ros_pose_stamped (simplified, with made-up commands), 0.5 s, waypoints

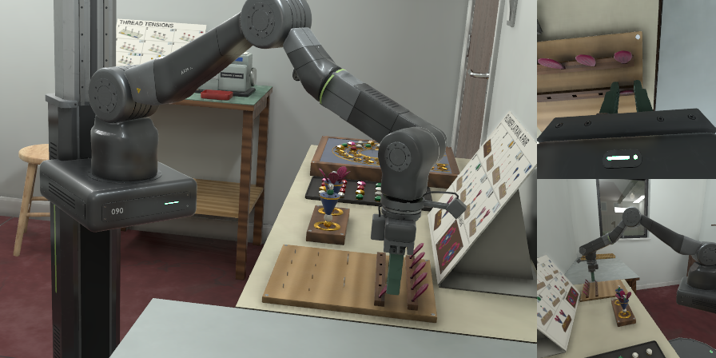R 754 152 38, 0 0 -100, 70 -71 0, 23. Base. Camera 1569 -739 538, -77 58 -27, 59 81 6
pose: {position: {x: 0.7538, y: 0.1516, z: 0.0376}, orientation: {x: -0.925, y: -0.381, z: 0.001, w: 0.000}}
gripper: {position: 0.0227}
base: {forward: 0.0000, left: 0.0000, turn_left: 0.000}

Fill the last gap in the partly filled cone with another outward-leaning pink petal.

pose: {position: {x: 0.6981, y: 0.1796, z: 0.0935}, orientation: {x: -0.861, y: -0.508, z: 0.001, w: 0.001}}
gripper: {position: 0.0177}
base: {forward: 0.0001, left: -0.0001, turn_left: 0.000}
